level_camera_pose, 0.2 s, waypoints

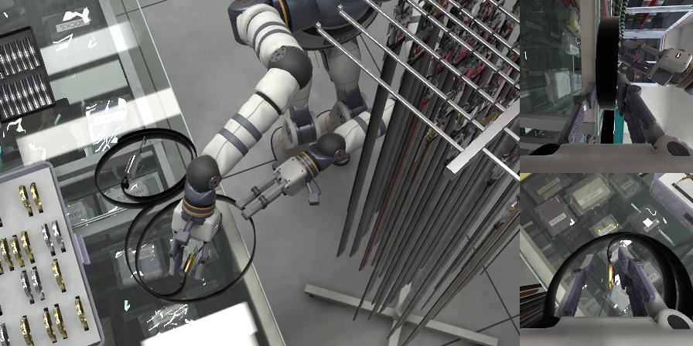R -170 1491 461, -20 82 -54, -94 0 35, 38. L -47 1541 607, -80 10 -59, -8 -99 -6, 32. Camera 1559, -1 91 41, 100 1 0
R457873365480582446406500535038 L488885402420510441492401494032

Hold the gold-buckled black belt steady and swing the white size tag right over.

R458874365 L488885402420510440492401494023
